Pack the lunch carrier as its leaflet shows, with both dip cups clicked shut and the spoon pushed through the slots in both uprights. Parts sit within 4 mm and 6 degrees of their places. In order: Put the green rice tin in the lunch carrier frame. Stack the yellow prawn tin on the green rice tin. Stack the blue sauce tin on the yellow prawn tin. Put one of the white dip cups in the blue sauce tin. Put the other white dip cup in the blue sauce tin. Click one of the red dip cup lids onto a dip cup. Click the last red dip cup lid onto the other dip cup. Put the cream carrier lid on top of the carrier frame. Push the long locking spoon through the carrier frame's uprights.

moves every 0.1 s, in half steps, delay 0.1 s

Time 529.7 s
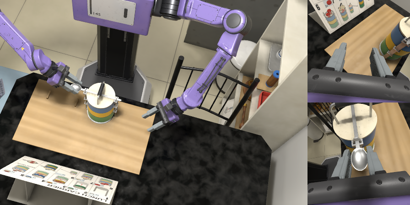C563 R466874445574565481475500403035e369810511 L537869405424558470464500593053e614784476

R506498499
R502498500
hold
hold
R500502500
R500504500500500500515
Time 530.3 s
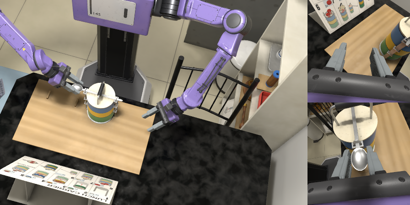C563 R467874444574565481475500403035e370810510 L537869405424558470464500593053e614784476

hold
hold
hold
R496498501
R482488504
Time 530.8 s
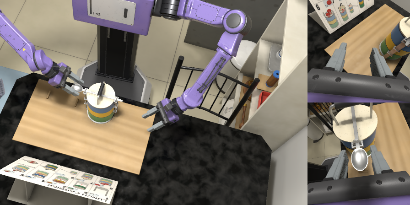C563 R467874444574565481475500403050e370810510 L537869405424558470464500593053e614784476

R465476509
R444464516
R428456520
R418452523
R418454523
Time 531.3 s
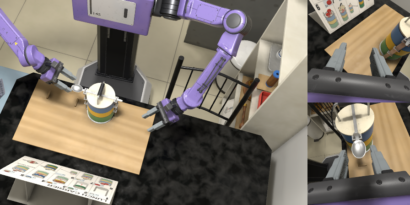C563 R456868447574565481475500403050e366810522 L537869405424557470464500593053e614784476

R428460520
R444470516
R463480509
hold
hold
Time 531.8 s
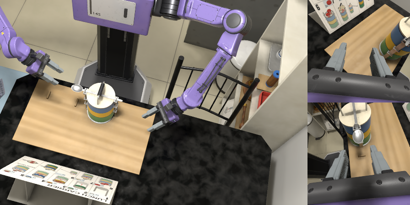C563 R445862450574565481475500403050e365811533 L537869405424558470464500593053e614784476

hold
hold
hold
hold
hold
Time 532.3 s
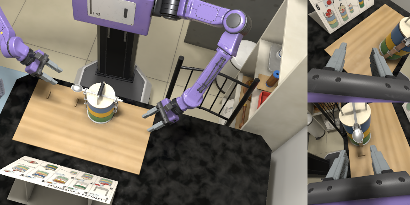C563 R445862450574565481475500403050e365811533 L537869405424558470464500593053e614784476

hold
hold
hold
hold
hold
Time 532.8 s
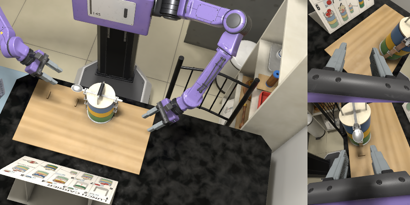C563 R445862450574565481475500403050e365811533 L537869405424558470464500593053e614784476

done
